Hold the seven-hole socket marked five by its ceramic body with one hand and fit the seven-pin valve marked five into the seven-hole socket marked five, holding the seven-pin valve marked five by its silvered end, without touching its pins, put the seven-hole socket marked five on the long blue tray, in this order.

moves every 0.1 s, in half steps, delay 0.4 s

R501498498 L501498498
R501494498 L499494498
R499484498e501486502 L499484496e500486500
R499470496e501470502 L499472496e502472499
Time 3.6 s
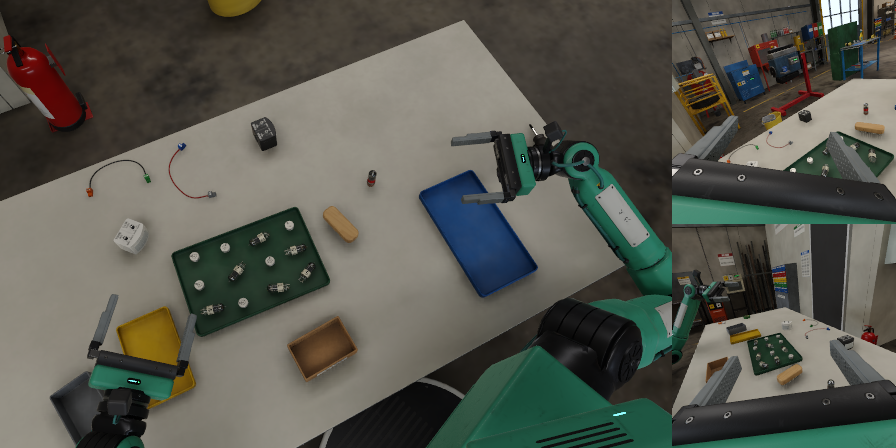C566 R564707365401507491491494599110e678740308 L436697296512507599589543486110e456765190

R501458496e501460502 L501460496e502460499
R501450496e499456504 L501450498e497456503
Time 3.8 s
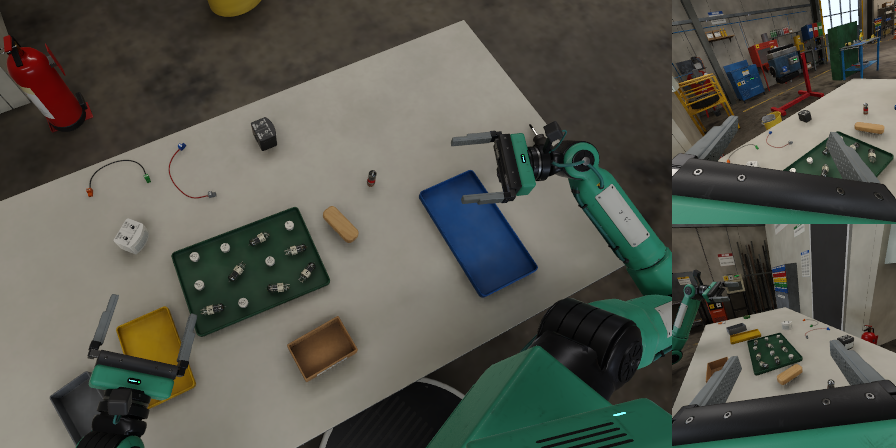C566 R564707365401507491491494599110e678740308 L436697296512507599589543486110e456765190

R501446498e500454506 L501446498e493452504
R499452498e499456504 L501452498e497456503
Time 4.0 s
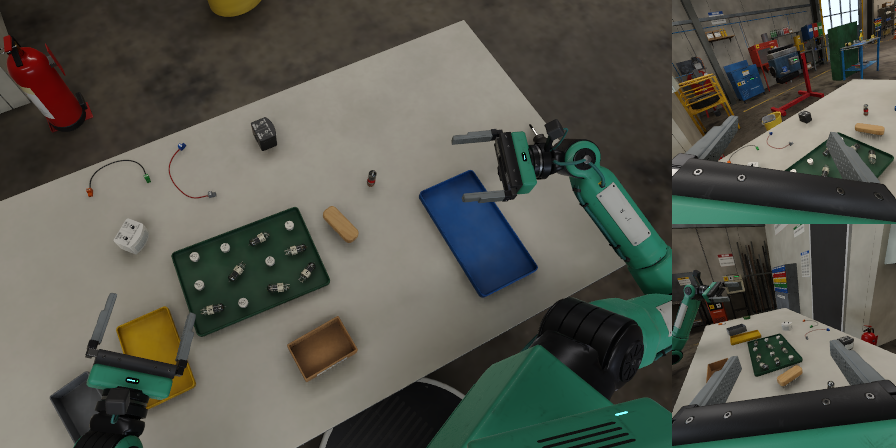C566 R564705365401507491491494599110e678739308 L436694296512507599589543486110e456764190

R499456498e499458502 L501458496e500458500
R501458498e500458500 L499458496e502460499
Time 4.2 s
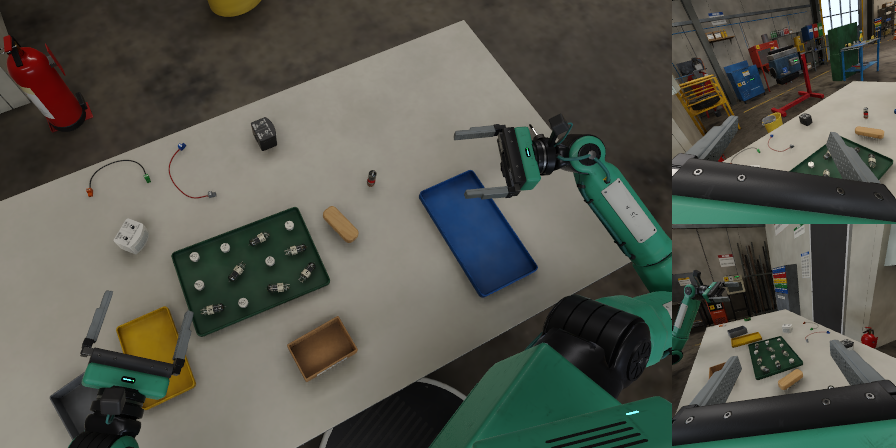C566 R564700365401507491491494599110e678735308 L436690296512507599589543486110e456760190

R501454498e501456502 L499454498e498456501
R501454496e501458502 L501456498e498458501
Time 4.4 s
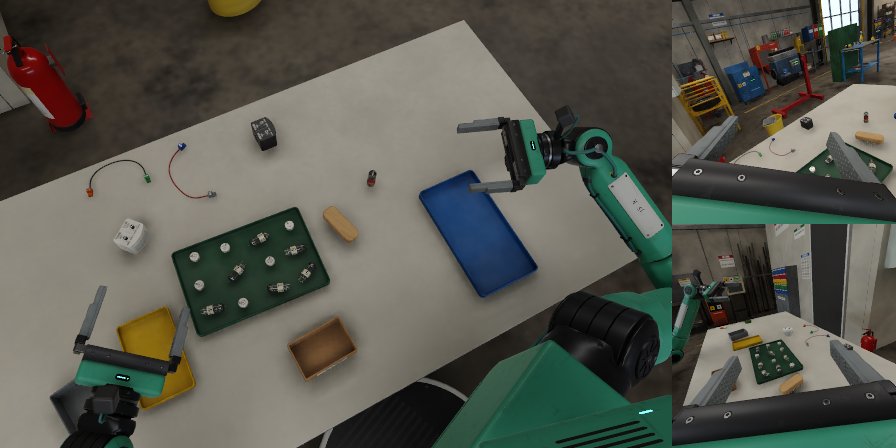C566 R564695365401507491491494599110e678730309 L436684296512507599589543486110e455755190

R499456496e499460502 L501458498e500460500
R499458498e501458502 L501458496e502460501
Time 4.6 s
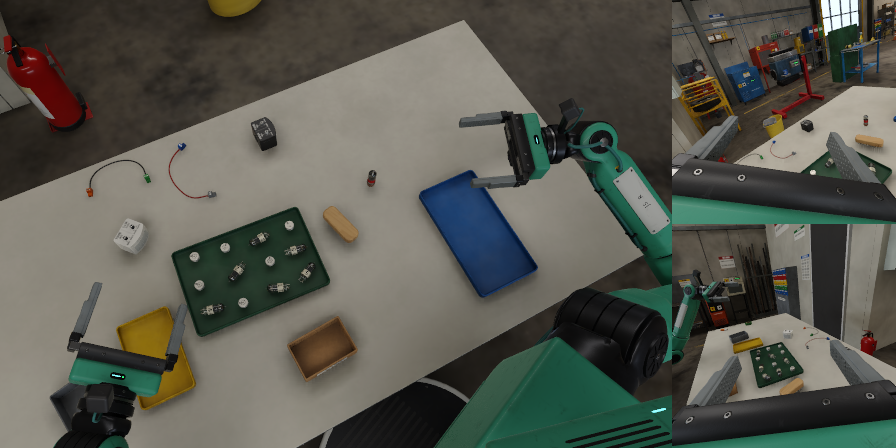C566 R564690365401507491491494599110e678725309 L436680296512507599589543486110e455750190

R501458498e500458500 L499458496e502460499
R501458496e500458500 L501458496e500458500
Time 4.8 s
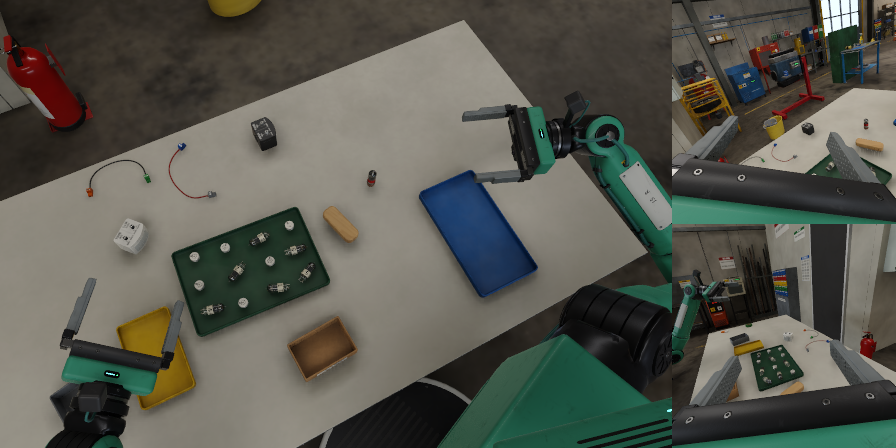C566 R564686365401507491491494599110e678721309 L436675296512507599589543486110e455745190

R501458496e500458500 L501458498e502458499
R501466498e499460498 L501466498e507462496
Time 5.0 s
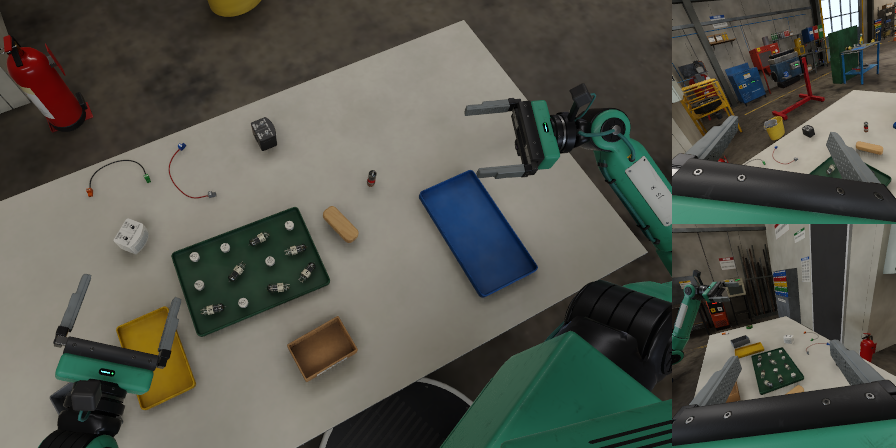C566 R564681365401507491491494599110e678716309 L436670296512507599589543486110e455741190

R501478498e499472496 L499480498e509474495
hold
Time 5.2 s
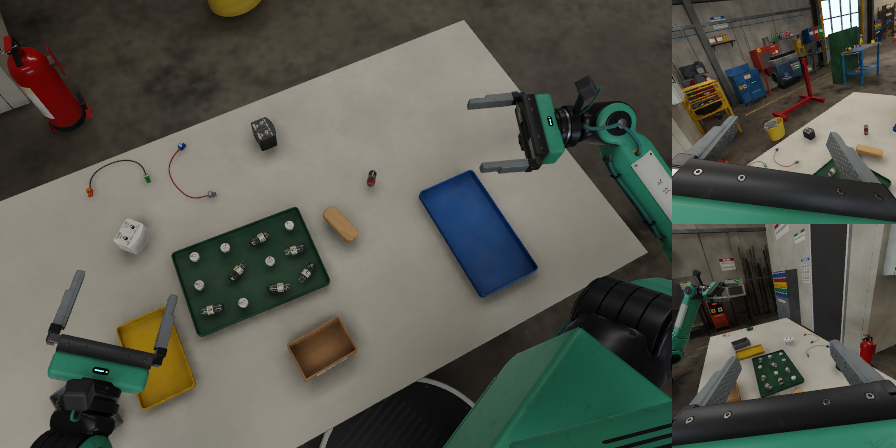C566 R564677365401507491491494599110e678712309 L436666296512507599589543486110e455737190

hold
R499498498
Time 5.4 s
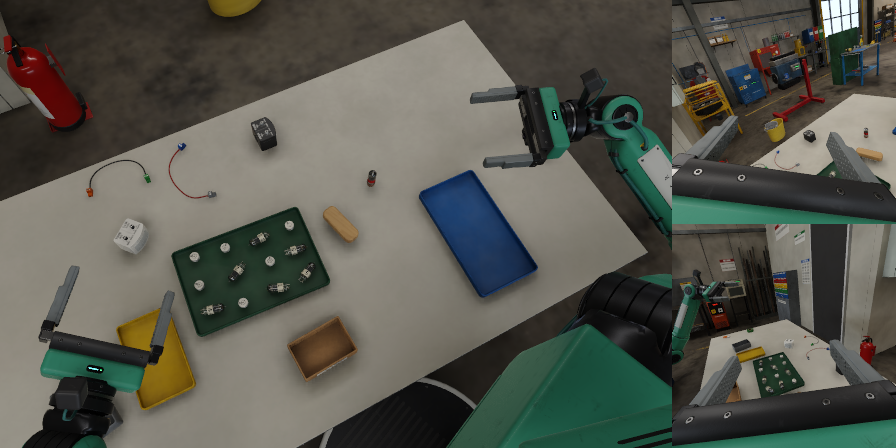C566 R564673365401507491491494599110e678707309 L436662296512507599589543486110e455732190

hold
hold
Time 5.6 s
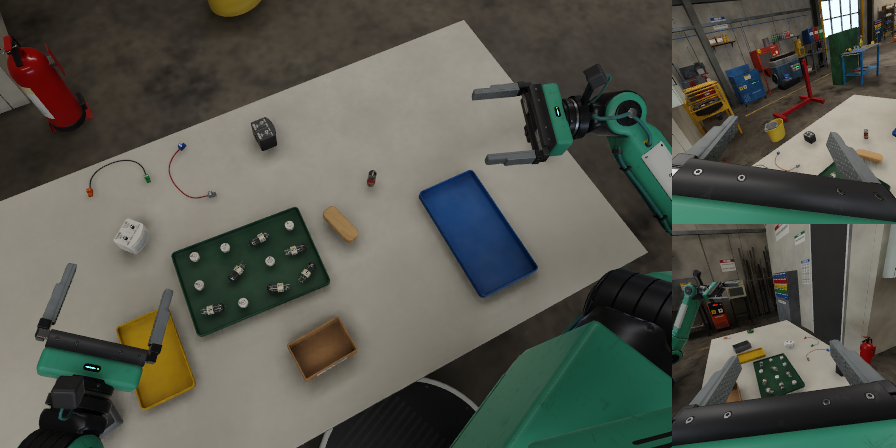C566 R564671365401507491491494599110e678704308 L436660296512507599589543486110e456729190

R492504494500502492500
R479516492499506484500
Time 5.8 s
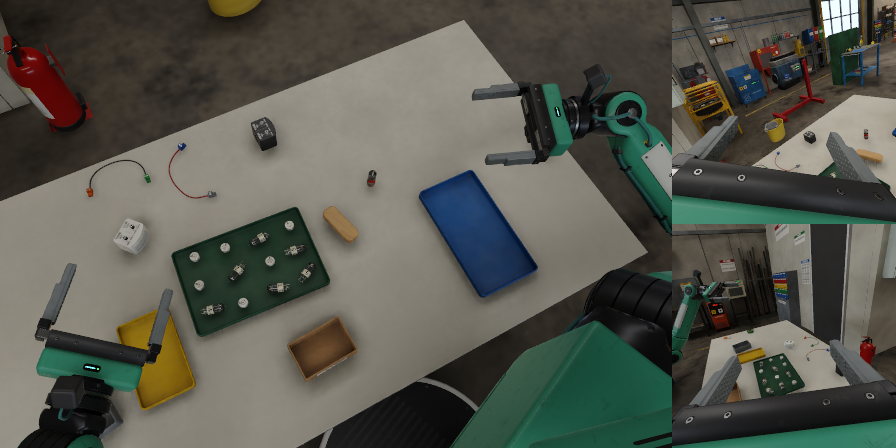C566 R564671365401507491491494599110e678704308 L436661296512507599589543486110e457729190

R455536488498508480500
R433554484498508478500
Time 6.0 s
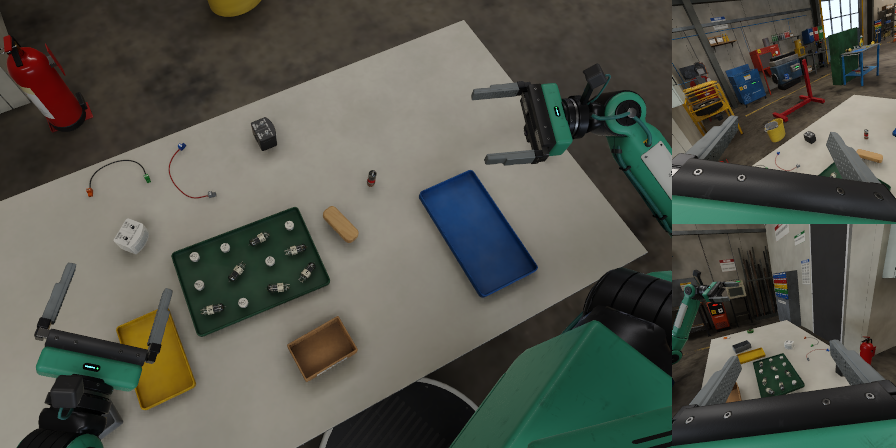C566 R564671365401507491491494599110e678704308 L436661296512507599589543486110e456729190

R421562479498508478500
R419562478499508482500
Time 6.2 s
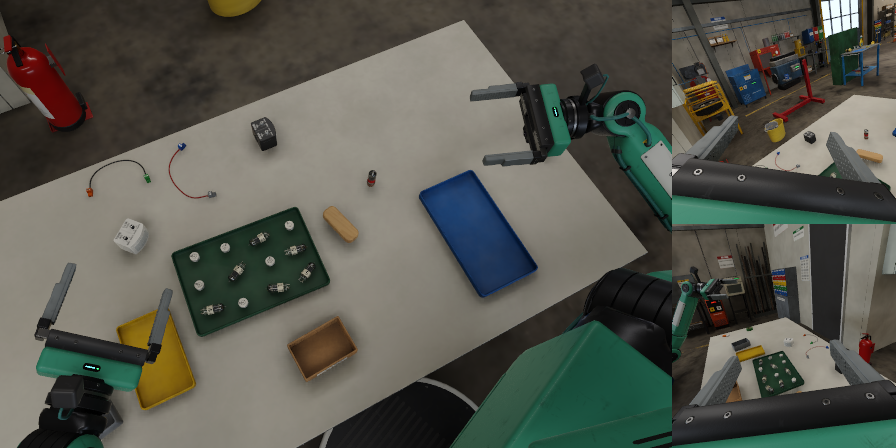C566 R563672365401511492492495600110e678702308 L436660296512507599589543486110e456729190

R419564480499506484500e489410599 L501498496
R424560480498506486500
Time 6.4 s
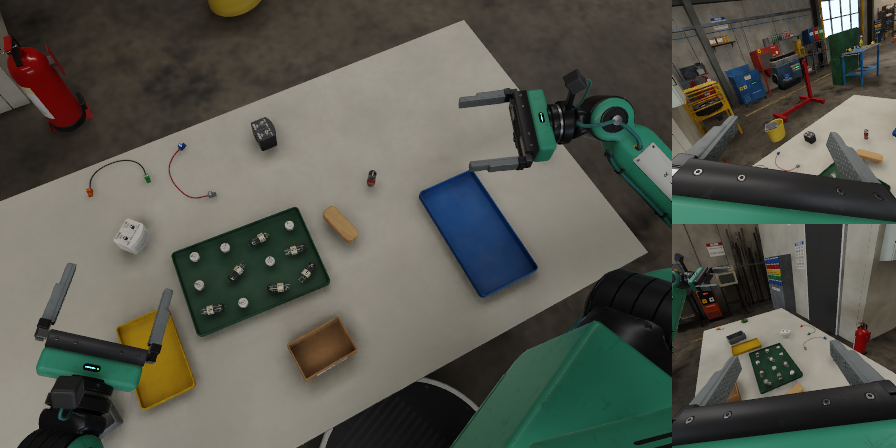C566 R559676364401516495494496600110e680698311 L436660296512507599589543486110e456729190

R436550481499504488500e464418598
R451538483500502492500e459448574
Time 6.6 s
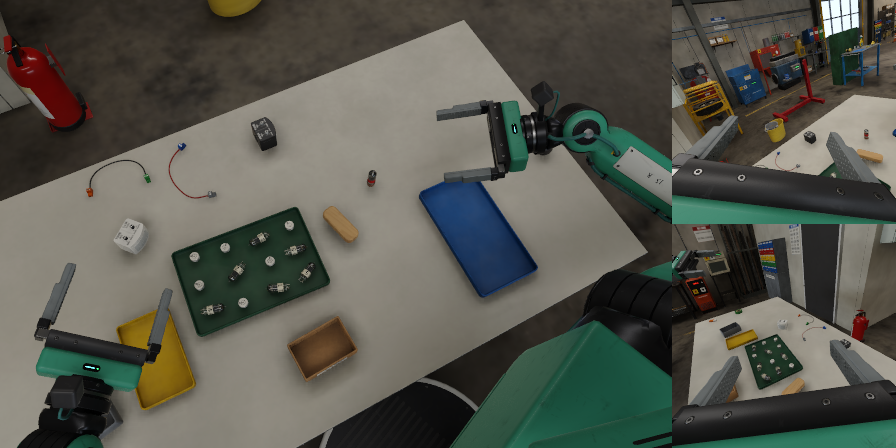C566 R548684362403526498497497600110e681691318 L436660296512507599589543486110e456729190

R459532487500502492500e459474560
R461530488500504492500e458496550
